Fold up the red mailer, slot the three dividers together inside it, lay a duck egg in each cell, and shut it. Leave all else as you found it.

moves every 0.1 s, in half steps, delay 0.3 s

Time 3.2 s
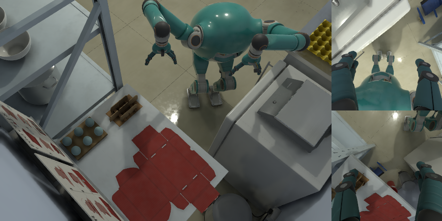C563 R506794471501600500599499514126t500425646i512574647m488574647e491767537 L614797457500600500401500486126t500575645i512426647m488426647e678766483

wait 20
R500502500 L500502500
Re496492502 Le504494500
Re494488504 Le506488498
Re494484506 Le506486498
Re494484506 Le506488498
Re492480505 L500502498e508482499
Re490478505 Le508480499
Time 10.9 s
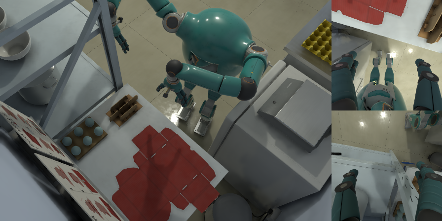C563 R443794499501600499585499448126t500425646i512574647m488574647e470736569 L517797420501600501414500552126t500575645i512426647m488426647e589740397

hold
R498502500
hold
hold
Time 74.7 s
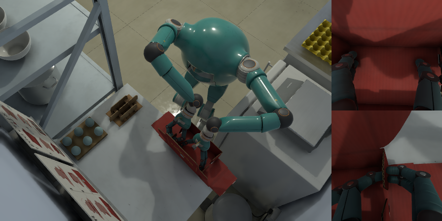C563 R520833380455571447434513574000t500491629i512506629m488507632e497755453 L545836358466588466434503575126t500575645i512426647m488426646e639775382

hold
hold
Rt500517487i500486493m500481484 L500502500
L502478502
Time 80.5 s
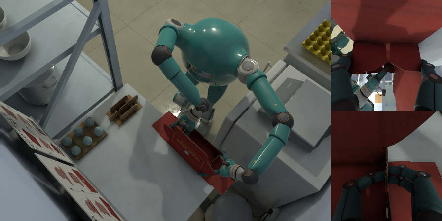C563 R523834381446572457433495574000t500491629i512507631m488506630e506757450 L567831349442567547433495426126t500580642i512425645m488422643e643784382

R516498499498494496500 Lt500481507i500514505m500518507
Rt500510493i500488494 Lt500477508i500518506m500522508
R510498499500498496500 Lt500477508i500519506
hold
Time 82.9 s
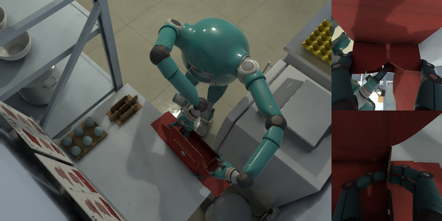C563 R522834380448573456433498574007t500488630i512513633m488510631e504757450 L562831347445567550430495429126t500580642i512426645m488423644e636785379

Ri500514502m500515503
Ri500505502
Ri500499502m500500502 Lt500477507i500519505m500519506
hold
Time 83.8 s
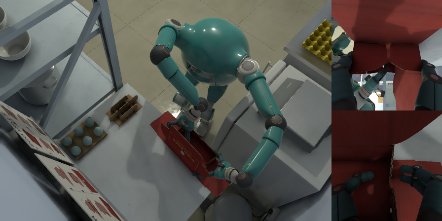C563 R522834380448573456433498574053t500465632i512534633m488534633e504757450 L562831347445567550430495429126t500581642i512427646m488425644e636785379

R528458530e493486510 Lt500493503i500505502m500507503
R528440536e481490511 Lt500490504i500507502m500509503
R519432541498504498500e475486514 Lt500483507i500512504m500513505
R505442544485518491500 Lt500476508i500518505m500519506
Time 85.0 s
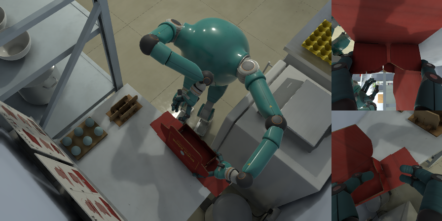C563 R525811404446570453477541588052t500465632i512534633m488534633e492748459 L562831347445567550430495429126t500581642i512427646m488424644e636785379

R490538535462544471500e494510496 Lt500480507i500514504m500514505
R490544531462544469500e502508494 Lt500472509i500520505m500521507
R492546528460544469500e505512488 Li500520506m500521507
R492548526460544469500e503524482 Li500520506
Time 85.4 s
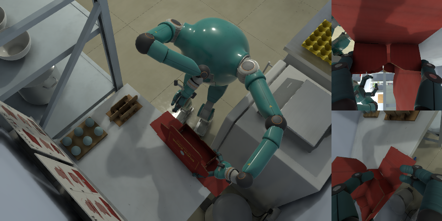C563 R521815413444567452516566573052t500465632i512534633m488534633e487749461 L562831347445567550430495429126t500582642i512426646m488421644e636785379

R492548526462540471500 Lt500475508i500519505m500517506
R495542522473528480500 Lt500478508i500517505m500515506
R497530516489514489500 Lt500480507i500515504m500513505
R497516510496506496500 Lt500482507i500513504m500512505
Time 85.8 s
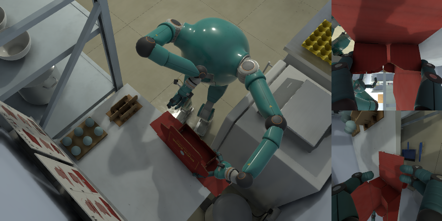C563 R519825420442565451551576540052t500465632i512534633m488534633e488752458 L562831347445567550430495429126t500581642i512427646m488424645e636785379

Lt500474508i500519505m500517506
Lt500472509i500520506m500519507
hold
R498504498 Li500521506
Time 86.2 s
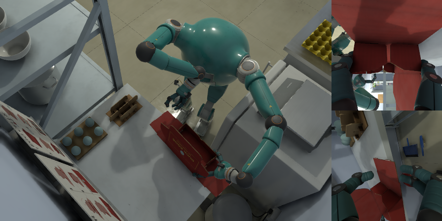C563 R519830423441564450559576528052t500465632i512534633m488534633e488757456 L562831347445567550430495429126t500582642i512427646m488423644e636785379

R486518495
R474534494500498500500
R478538493
R487536491
R485524487e492510499
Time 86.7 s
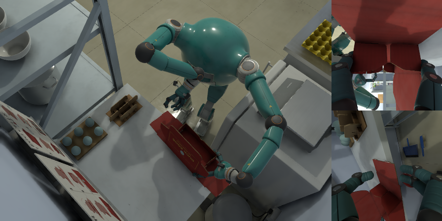C563 R516833422441564451559576528052t500465632i512534633m488534633e487758455 L562831347445567550430495429126t500581642i512427647m488423645e636785379

R479512483
R481500483
R485494487
R493480491
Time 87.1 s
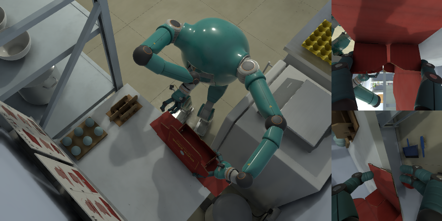C563 R512839420441564450559576528052t500465632i512534633m488534633e484763455 L562831347445567550430495429126t500581642i512427647m488423645e636785379

R496464494
R493452486
R490446473
R498444464e501466520
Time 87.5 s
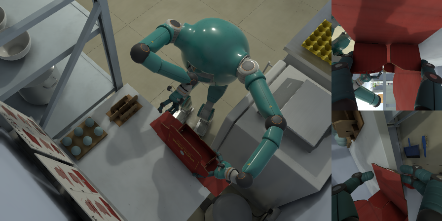C563 R510836417442564450559576528052t500465632i512534633m488534633e481762457 L562831347445567550430495429126t500581642i512427647m488423645e636785379

R508446462
R517450459
R517458455
R519468451
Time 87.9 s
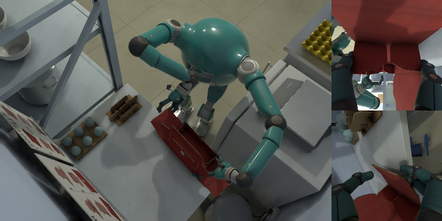C563 R509825412442564450559575528053t500465632i512534633m488535633e479755462 L562831347445567550430495429126t500581642i512427647m488423645e636785379

R519478449500500502500m500498500 Li500520505m500518506
R519492449502498504500
R517506451506494506500
R511518451515484513500
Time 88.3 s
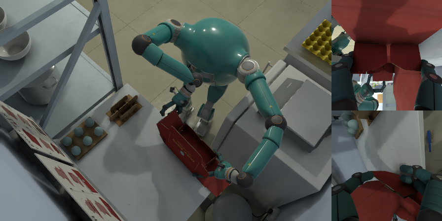C563 R513816402442565450559575529053t500465632i512534633m488535633e483752461 L562831347444567549431495428126t500581642i512427647m488423645e636785379

R509522452526472524500 Lt500476508i500516505m500513505
R509524456536462532500 Lt500480507i500514504m500510504
R513522459540456537500e533504484 Lt500482507i500512504m500508504
R512520463542454537500e535502486 Lt500479507i500514504m500510504
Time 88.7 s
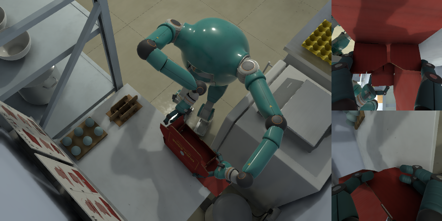C563 R516818392442565451550576541052t500465632i512534633m488534633e489754456 L562831347444567549431495428126t500581642i512427646m488424645e636785379

R514514469542454537500 Lt500472509i500520505m500517506
R512514473542454535500m500501500 Lt500471509m500518507
R510514475542454531500t500500501 Li500521506
R507514478542456527500 Lm500517506
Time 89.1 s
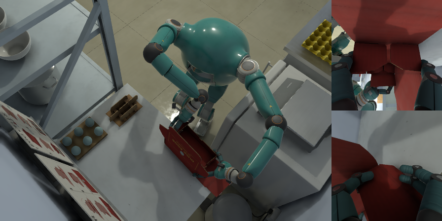C563 R518822383441564451512567573052t500465632i512534633m488533633e496756453 L562831347444567549431495428126t500581642i512427646m488422644e636785379

R505516480542458525500
R503518484541462523500
R501518488535466518500
R501512492521480509500t500499501
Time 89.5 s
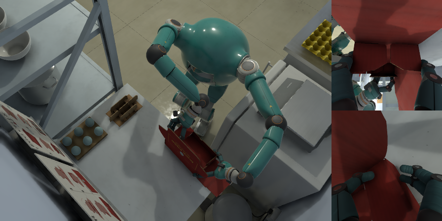C563 R520824378444567451473541587051t500466632i512534633m488534633e500757451 L562831347444567549431495428126t500581642i512427646m488423645e636785379

R500510498510492503500
Rt500498502
Rm500499500
hold
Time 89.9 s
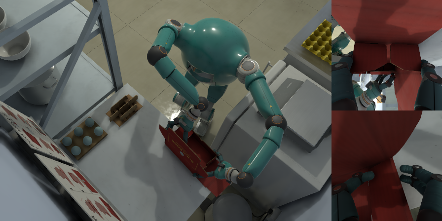C563 R520826376446570454453520586052t500466632i512534633m488535633e501758450 L562831347444567549431495428126t500581642i512427646m488423645e636785379

R500508500502500500500t500504498i500496497m500495497
R500512496512490505500t500505497i500495497m500499499
R501516492520478507500
R499518492523474510500i500496500m500500501
R496518494523476512500i500499500
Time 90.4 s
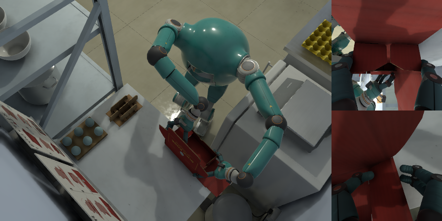C563 R520826376447571453452520585051t500465632i512533633m488534633e501758450 L562831347444567549431495428126t500581642i512427646m488423644e636785379

R496520498521476511500i500499500
R494520500521476511500t500503501i500501500m500499500
R492520499519478509500t500510498i500493498m500492498
R492518499516482507500t500517494i500485495m500485495
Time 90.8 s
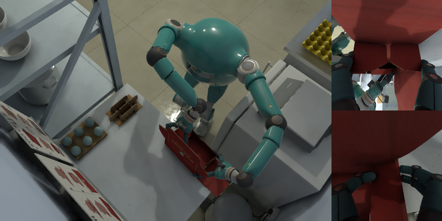C563 R520828374449574455437504578047t500469629i512532631m488535633e500759450 L562831347444567549431495428126t500581642i512427646m488423644e636785379

R492518501514486505500t500520491i500480493m500481493
R494518502512488503500t500516493m500486495
R498520500510490501500t500511497i500482495m500489495
R500520500510492499500t500505501i500486497m500493497
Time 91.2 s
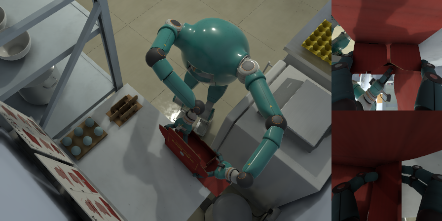C563 R519831374451576457426490566036t500476627i512531630m488528631e499761450 L562831347444567549431495428126t500582642i512427646m488423644e636785379

R502516498506494498500t500500503i500490499m500497499
Rt500495504i500494500m500501501
Rt500494503i500497501m500504502
Rt500494502i500498500m500506502 Lt500470509m500516506
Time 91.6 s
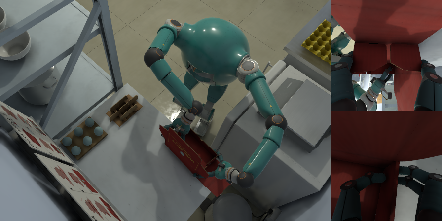C563 R517833375453578459422484560015t500490623i512525628m488519627e497761450 L562831347444567549431495428126t500581642i512427646m488423644e636785379

R504506498t500495501i500498500m500506502
Rt500496501i500498501m500504501
Rt500497502i500501501m500499501 Lt500473509i500519506m500515506
R500506500502498500500t500503502i500501501m500496501 Lt500488505i500508503m500507503
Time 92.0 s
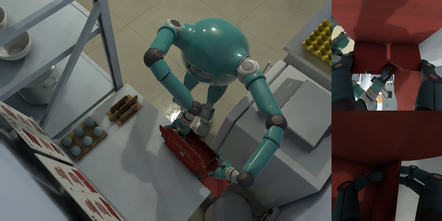C563 R517834375454579459421484559024t500484627i512526629m488522629e497762450 L562831346444567549431495428126t500581642i512426646m488423644e637785379

R500508502t500503501 Lt500501500i500500501m500501500
R498508504502498500500t500498500m500495500 Lt500502499i500499500m500499500
R496508504m500495500 Lt500502499i500498499m500498499
R496508504t500496500m500495500 Lt500502498i500498498m500497498
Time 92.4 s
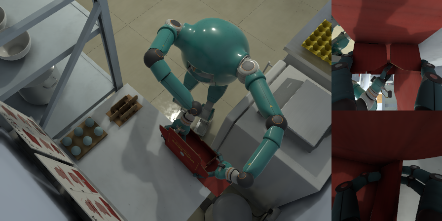C563 R518834375454579459420483558029t500480629i512529630m488524630e497762450 L562831346444567549431495428126t500582642i512426646m488422644e637785379

R498508506t500499500i500499500m500500499 Lm500498498
R498508506500502500500t500507496i500493498m500496497 Li500498499
R498506504498504500500t500514492i500488495m500490494 Lt500499500
R498504504498504498500t500513493 Lt500495503i500502501
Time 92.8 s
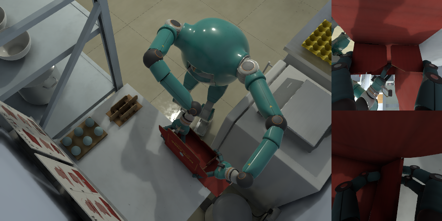C563 R517836376454579459420483557029t500478629i512528630m488519631e496762450 L562831347444567549430495428126t500587639i512422645m488418642e636785379

R500504502498504498500t500506498i500494498m500493498 Lt500488506i500508503m500507503
R502502502498502498500t500503500i500495499m500494498 Lt500481509i500515506m500514507
R502502502498502498500t500504499i500494498m500493497 Lt500475510i500521506m500520508
R500502500498502498500t500506497i500493497m500491495
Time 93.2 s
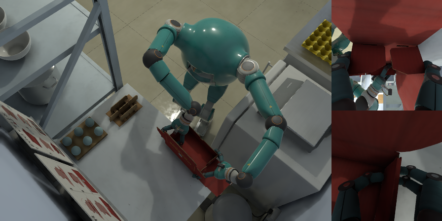C563 R516837377454579459421484559013t500488624i512520627m488514627e495763450 L562831347445567549430495429126t500587638i512420644m488415640e636785379

Rt500506497i500493497m500491495 Lt500477509i500517506m500516507
Rt500512495i500487496m500485494 Lt500478508i500515505m500513505
Lt500484507i500511504m500508504
Rt500512495i500487495m500484493 Li500512504m500509504
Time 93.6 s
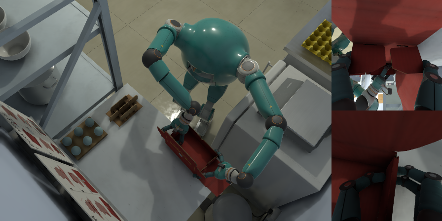C563 R516837377454579459422486561009t500490625i512518627m488513627e495763450 L562831347444567549430495429126t500585639i512424645m488420642e636785379

R499504490500496500500t500513493i500485493m500483491 L496502498500498500500t500483508m500510505
R493506478500492500500t500514492e500504498 L496502494500494500500t500484507e504492502
R488506463502486500500m500482490 L497500490500488500500t500486507i500510504m500508504
R487506451502480500500 L497502486500484500500t500487506i500509504m500507504
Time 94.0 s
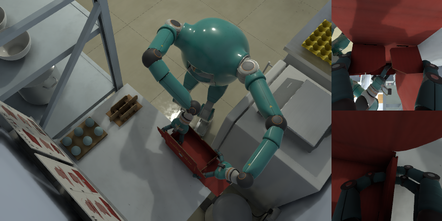C563 R516837377454579459422486561007t500490626i512517629m488512629e495762450 L562831347444567549430495428126t500585639i512423645m488419641e636786379

R484506443502478500500 L497502484500482500500t500489505i500508503m500506503
R484506441500476502500 L495500482500480500500t500490505i500507503m500506503
R487506451500480502500 L495502486500484500500t500491504
R492504465500486500500 L495502490500490502500t500489505i500508503m500508504
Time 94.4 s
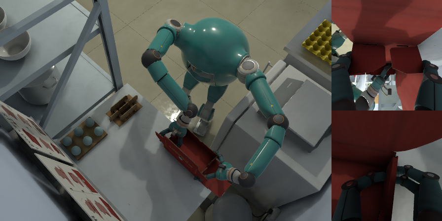C563 R514837371458579456417486554007t500491627i512517630m488512630e494764450 L562831344440567544437495422126t500585639i512423645m488418641e638784380

R497504480500490500500 L494500496500494500500
L496500498500498500500t500488506i500510504m500510505
Lt500486506i500511504m500512505
Lm500511505
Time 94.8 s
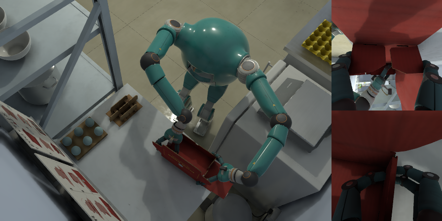C563 R510837361463579451411486544007t500491628i512517629m488511630e492768449 L562831341435567536447495415126t500585639i512423645m488418641e641784381

Lt500487506i500510503m500510504
Rt500511492i500489494m500486492 Li500510504
Rt500507495i500492496m500489494
R504504498496502502500t500504497i500494497m500491495 L496502502t500486506i500511504m500509504
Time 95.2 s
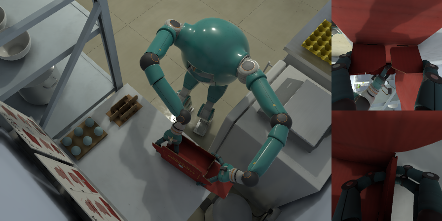C563 R510837360464579450410487542007t500490628i512517629m488511630e492768449 L562831340434567535448495414126t500584640i512423645m488419642e642784381

R504504500488508503500t500503498i500495498m500493496 Lt500487506
R506504502484512503500t500501499i500497499m500494497 Lt500488505i500510503m500507503
R506504504482514503500t500501500i500498499 Lt500491504i500507503m500505503
R506504504482514503500i500499499 Lt500495503i500504502m500502502
